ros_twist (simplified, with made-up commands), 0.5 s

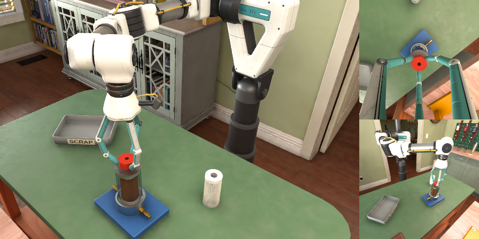R 646 36 191, 0 0 -100, 95 32 0, 37, tips 0 -24 199, 22 13 199, -22 13 199. Camera 1010 551 744, -61 -56 -56, -69 73 2

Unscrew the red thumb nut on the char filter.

twist: {linear: {x: 0.001, y: 0.000, z: -0.001}, angular: {x: 0.01, y: 0.00, z: -0.45}}
gripper: {position: 0.043}
thumb: {thumb_x: 0.000, thumb_y: -0.059, thumb_z: 0.018}
index: {index_x: 0.069, index_y: 0.045, index_z: 0.029}
middle: {middle_x: -0.069, middle_y: 0.046, middle_z: 0.028}
